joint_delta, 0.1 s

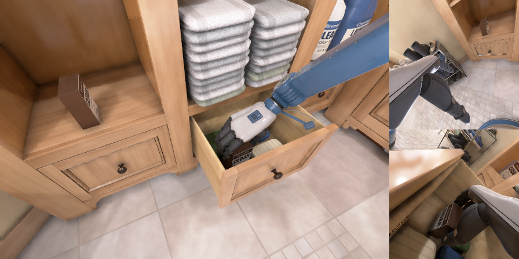R joints 11 50 -60 36 -9 43 39, 445 -652 112, 16 0 -99, 68 72 11, 107, tips 21 2 177, 30 130 178, 6 131 178, -18 131 173, -39 132 153. L joints -10 -6 -48 134 -37 -99 28, 412 -67 566, 0 0 -100, -100 0 0, 136, tips 21 15 175, 30 -148 177, 6 -149 178, -18 -150 173, -40 -147 146. Torso joints 239. Camera 429 -221 709, 27 -59 -76, -93 -37 -5

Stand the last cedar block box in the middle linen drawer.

R486531503558505474508503t500499500i500502500m500501500r500502500l500502499
